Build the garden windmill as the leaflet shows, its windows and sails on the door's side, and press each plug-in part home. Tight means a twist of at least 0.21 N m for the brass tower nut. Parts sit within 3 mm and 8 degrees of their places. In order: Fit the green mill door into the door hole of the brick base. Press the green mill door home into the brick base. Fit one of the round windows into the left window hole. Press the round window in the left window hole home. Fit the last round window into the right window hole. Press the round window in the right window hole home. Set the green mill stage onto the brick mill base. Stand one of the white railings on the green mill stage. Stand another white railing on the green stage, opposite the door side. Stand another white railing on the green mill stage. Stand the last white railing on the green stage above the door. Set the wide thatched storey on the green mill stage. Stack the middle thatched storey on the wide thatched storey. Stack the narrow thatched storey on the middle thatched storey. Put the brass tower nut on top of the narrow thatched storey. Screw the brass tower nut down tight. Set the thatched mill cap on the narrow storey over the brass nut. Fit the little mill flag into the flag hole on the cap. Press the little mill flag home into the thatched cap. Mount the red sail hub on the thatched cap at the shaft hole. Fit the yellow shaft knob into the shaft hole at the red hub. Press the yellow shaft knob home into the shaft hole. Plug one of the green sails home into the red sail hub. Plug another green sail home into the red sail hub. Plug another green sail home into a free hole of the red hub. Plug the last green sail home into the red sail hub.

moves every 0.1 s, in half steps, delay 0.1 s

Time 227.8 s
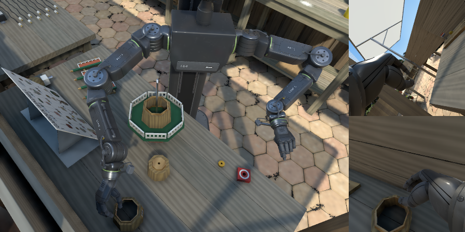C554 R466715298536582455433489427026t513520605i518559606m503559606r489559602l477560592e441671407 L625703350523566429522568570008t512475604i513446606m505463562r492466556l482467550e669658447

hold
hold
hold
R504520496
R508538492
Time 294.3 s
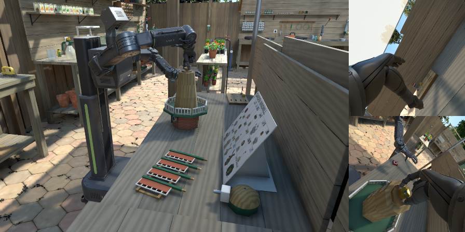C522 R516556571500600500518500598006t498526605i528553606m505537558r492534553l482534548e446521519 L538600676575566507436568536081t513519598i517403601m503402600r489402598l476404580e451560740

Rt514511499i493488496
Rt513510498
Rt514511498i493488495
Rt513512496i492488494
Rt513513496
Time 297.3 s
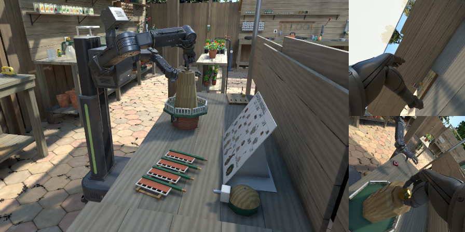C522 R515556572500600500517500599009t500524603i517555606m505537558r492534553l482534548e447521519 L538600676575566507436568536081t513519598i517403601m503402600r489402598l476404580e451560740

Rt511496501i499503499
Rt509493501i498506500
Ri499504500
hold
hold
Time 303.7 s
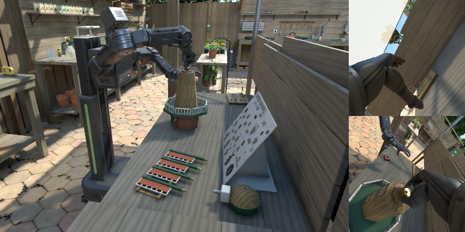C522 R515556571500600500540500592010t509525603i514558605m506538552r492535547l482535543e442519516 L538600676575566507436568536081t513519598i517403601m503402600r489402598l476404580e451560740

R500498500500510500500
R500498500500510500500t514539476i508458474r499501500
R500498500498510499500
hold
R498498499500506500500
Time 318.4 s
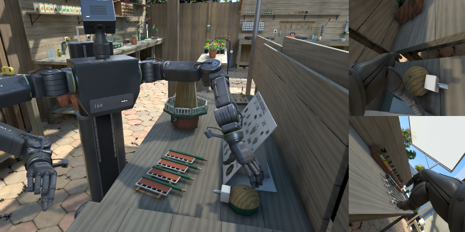C522 R421600360521566428557432454028t512511604i513568605m505536562r492534555l482533550e330556415 L551617406499600501453499588081t513531590i517391591m503391591r489390588l474395571e537550499

hold
hold
hold
hold
L499518502
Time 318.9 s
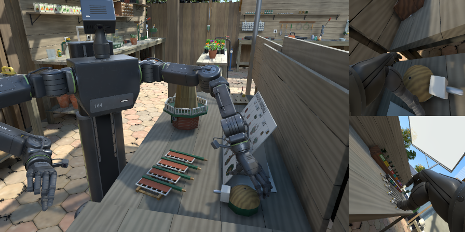C522 R421600360521566428557432454028t512511604i513568605m505536562r492534555l482533550e330556415 L556623404500600500453500588081t513531590i517391591m503391591r489390588l474395571e535554495

L499538502
L499554502
L499556502
L498552499
L499546502498502499500
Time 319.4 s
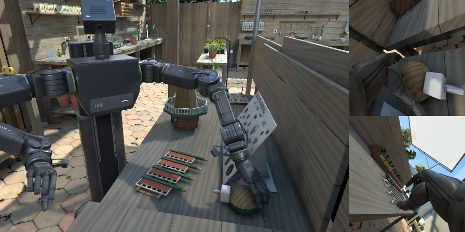C522 R421600360521566428557432454028t512511604i513568605m505536562r492534555l482533550e330556415 L555631404500600500453500588081t513531590i517391591m503391591r489390588l474395571e534558494

L499530502
hold
Lt498499500
hold
hold
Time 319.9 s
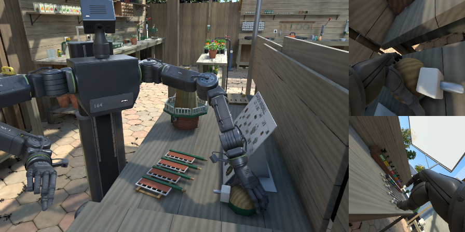C522 R421600360521566428557432454028t512511604i513568605m505536562r492534555l482533550e330556415 L555636404500600500453500589081t513531590i517391591m503391591r489390588l474395571e533562493

Lt500499500
hold
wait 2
Lt500500501i500506505m500504504r500505504l501504505
hold
Li500506505m500504504r500505504l502504505
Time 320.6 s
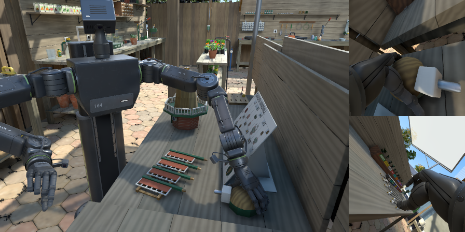C522 R421600360521566428557432454028t512511604i513568605m505536562r492534555l482533550e330556415 L555636403500600500453500589081t512530590i517392592m503391592r489391589l474396571e533562493

Li500507505m500505504r500505504l501505505
Li500507505m500505504r500505504l501505504
Lm500506504r500505503l500505504
Li500502500m500506503r500505503l500504504
Lm500506504r500505503l500506505
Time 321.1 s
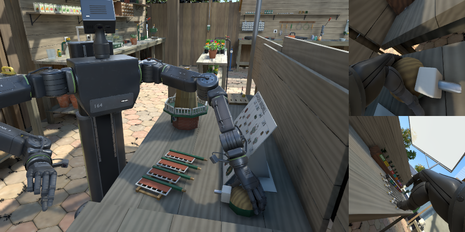C522 R421600360521566428557432454028t512511604i513568605m505536562r492534555l482533550e330556415 L555636403500600499454501589081t512531590i517400599m503399599r489399596l476404580e533562493

Lm500505503r500504503
Lm500505503r500504503l500504503
Li500499500m500506503r500504503l500505503
Lt500496502i500501500m500502500l500500499
Lt500486508i500508503m500505500l500499499
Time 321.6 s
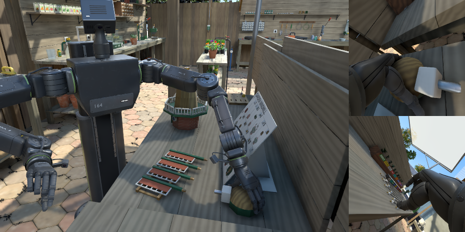C522 R421600360521566428557432454028t512511604i513568605m505536562r492534555l482533550e330556415 L555636403500600500453500589081t512531590i517401598m503406603r489406600l476411585e533562493

Lt501476513i500514505m500508501
Lt500474511i500515505m500510501r501505501
Lt500479508i499518506m501515503r500507502l500501501
Lt500476506i499522506m501517502l500504503
Lt499475506i499522506m501518502l501505503
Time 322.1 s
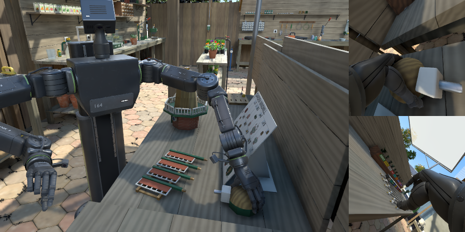C522 R421600360521566428557432454028t512511604i513568605m505536562r492534555l482533550e330556415 L555636403500600500454500589081t513518599i518406600m503410604r489409601l476410584e533562493

Lm501516502r501505501
Lt497476505i499523505
hold
Lt495478505m501517501r501506502
L499498502
L499474502t494479505m501518501r501507502
L498446503e508466505
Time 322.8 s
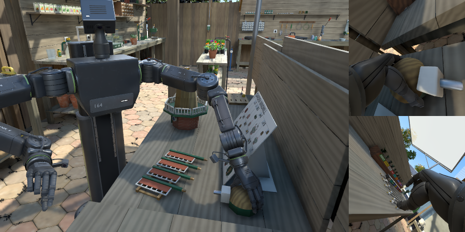C522 R421600360521566428557432454028t512511604i513568605m505536562r492534555l482533550e330556415 L555636403500600499453501589081t514517600i518406601m503410605r489410602l477415587e533562493

L493420507t494480504r501506502
L484408513500498500500
L467404521
L452402529m502518501r501508502
L436396535e516436542
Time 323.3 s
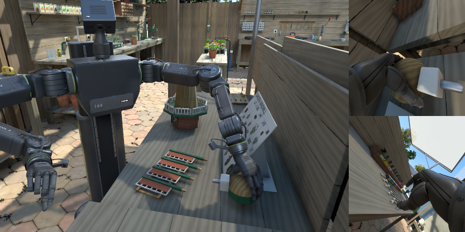C522 R421600360521566428557432454028t512511604i513568605m505536562r492534555l482533550e329556415 L553622405500600500453501588081t513517600i518406601m503410605r489410602l477415587e536553497

L429388539e512432544
L422384542500498500500t495480504i499524505m502519501r502509502e507432543
L421384544e504438541
L421384544e500442536
L421384544e496444531
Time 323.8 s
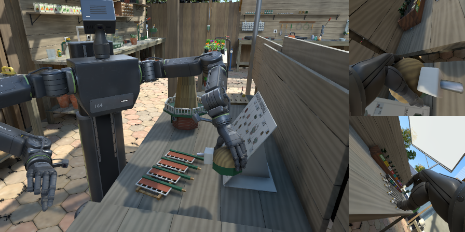C522 R421600360521566428557432454028t512511604i513568605m505536562r492534555l482533550e330556415 L539600412501600499452501588081t513517600i519406601m503410605r490410602l477415587e539540507

L423382545502498501500e493442529
L421382544e487440523
L422380535e483440515
L423378526t496480504i498525505m501520501r501511502e477440502
L429378510502498501500e466428490
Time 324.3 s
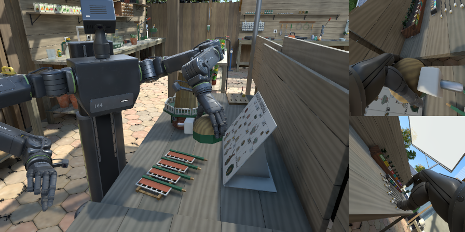C522 R421600360521566428557432454028t512511604i513568605m505536562r492534555l482533550e330556415 L523576421501600499451501587081t513517600i519406601m504410605r490410602l477415587e538527513

L434378495e450410481
L441380473e433404470
L449382457500498500500e423406461
L457384438e418422446
L463386425500498500500e411434435
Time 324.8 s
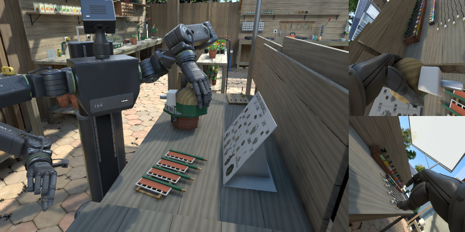C522 R421600360521566428557432454028t512511604i513568605m505536562r492534555l482533550e330556415 L510552418500600500450500587081t515517601i518406601m503410605r489410602l477415587e527510510

L471392414500496500500e409452421
L474398409e401464414
L478412416e411482417
L483428431e423498428
L491454458t493479504m502520502r502509502
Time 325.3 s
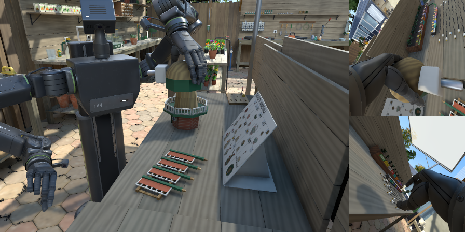C522 R421600360521566428557432454028t512511604i513568605m505536562r492534555l482533550e330556415 L503530401500600501448499586081t515517601i518406601m503410605r489410602l477415587e508499494

L498476482
hold
hold
hold
hold
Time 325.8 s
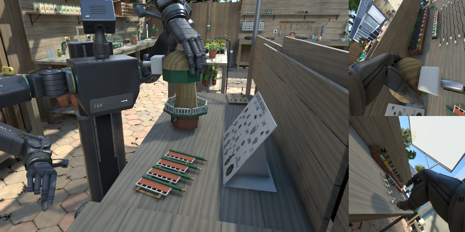C522 R421600360521566428557432454028t512511604i513568605m505536562r492534555l482533550e330556415 L502524395500600500448500586081t515517601i518406601m503409605r490410602l477415587e502500488

B499501500
B495504500
B490508500
L501496510497500501500 B485512500
B480516500
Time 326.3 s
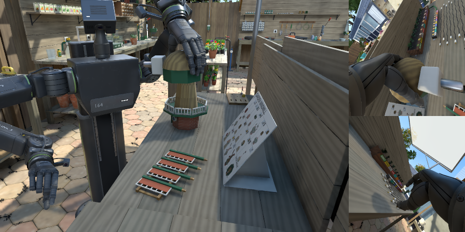C522 R421600363521566428557432454028t512511604i513568605m505536562r492534555l482533550e330556417 L502524398501600500448500586081t515517601i518406601m503409605r490410602l477415587e502500490

B475520500
B470523500
B466527500
Li498527506m503520501 B461530500
B457533500
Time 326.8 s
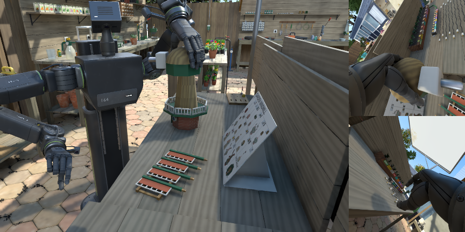C522 R423600383521566428557432454028t512511604i513568605m505536562r492534555l482533550e331556435 L504524417500600499448501586081t515517601i518406601m503409605r490410602l477415587e504500509

B454536500
B451539500
B448541499
B446542500
B444544500
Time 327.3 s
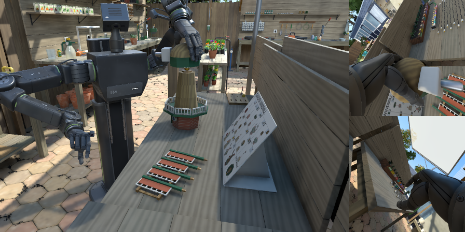C522 R425600415521566428557432454028t512511604i513568605m505536562r492534555l482533550e334556467 L506524450500600499448501586081t515517601i519405601m504409605r490410602l477415587e506500540

B443545500
B442546499
B441546500
B440547500
Li498529505m502520501r501508502 B441546500
